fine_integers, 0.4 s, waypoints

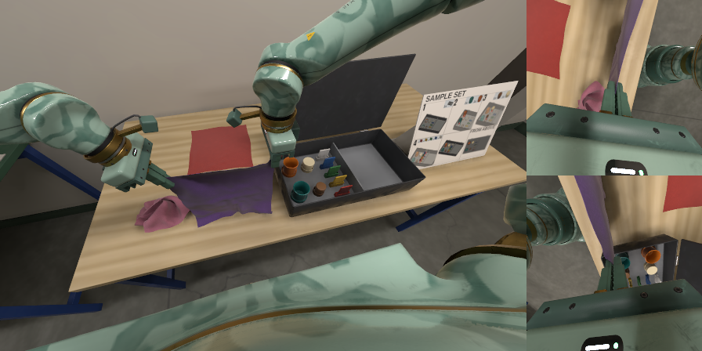R 394 -114 256, 0 -1 -100, 100 -3 0, 2. L 400 151 248, -2 -35 -94, -100 3 1, 2. Base. Head -14 55. Camera 122 -17 605, 56 -14 -82, -24 -97 0
39384,-11408,25596,22458,21882,-117,166,39975,15148,24811,19960,-20503,3467,180,0,0,0,-2418,9607

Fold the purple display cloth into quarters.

42641,-11515,23523,22459,21859,-77,0,43149,15123,22811,19976,-20513,3505,0,19,-7,-1,-2416,9607
